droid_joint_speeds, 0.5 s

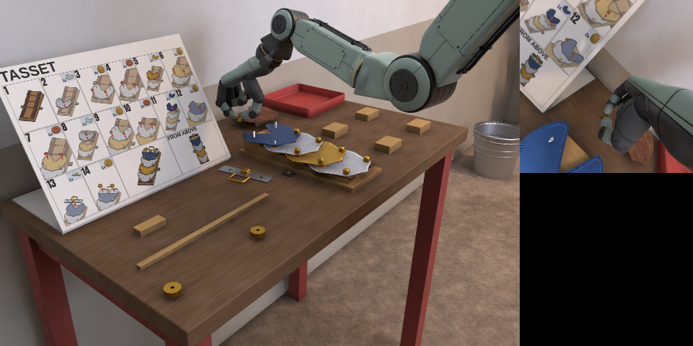R joints 1 27 78 14 -70 -23, 747 56 854, 1 0 -100, 93 37 1, 0, tips 21 41 129, 25 67 131, 8 54 79, -13 51 70. Torso joints 660. Base. Camera -190 783 1277, 69 -58 -43, -65 -76 -1

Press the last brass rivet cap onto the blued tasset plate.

[-0.03, -0.48, 0.85, 0.06, -0.39, -0.03, 1.00, 0.001, 0.006, -0.002, 0.000, -0.004, -0.002, 0.000, 0.001, -0.005, 0.000, 0.001, -0.004, 0.000, 0.000, 0.000, 0.000]
